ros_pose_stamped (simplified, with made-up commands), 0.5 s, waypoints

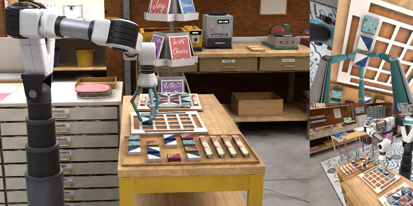R 449 73 35, 0 0 -100, 99 -11 0, 49, tips 0 -30 199, 27 16 199, -26 16 199. Base. Camera 659 -1818 605, -9 96 -25, 100 9 -1
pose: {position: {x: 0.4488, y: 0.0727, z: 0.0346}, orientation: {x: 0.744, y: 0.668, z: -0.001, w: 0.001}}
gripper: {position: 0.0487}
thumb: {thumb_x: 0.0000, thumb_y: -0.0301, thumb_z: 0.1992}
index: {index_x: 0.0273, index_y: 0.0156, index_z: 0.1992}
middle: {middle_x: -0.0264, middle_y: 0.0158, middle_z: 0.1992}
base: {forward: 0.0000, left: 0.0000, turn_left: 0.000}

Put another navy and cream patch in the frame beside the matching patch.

pose: {position: {x: 0.4478, y: 0.0717, z: 0.0329}, orientation: {x: 0.744, y: 0.668, z: 0.002, w: -0.002}}
gripper: {position: 0.0348}
thumb: {thumb_x: 0.0000, thumb_y: -0.0254, thumb_z: 0.1986}
index: {index_x: 0.0195, index_y: 0.0121, index_z: 0.1973}
middle: {middle_x: -0.0195, middle_y: 0.0120, middle_z: 0.1978}
base: {forward: 0.0000, left: -0.0006, turn_left: 0.000}
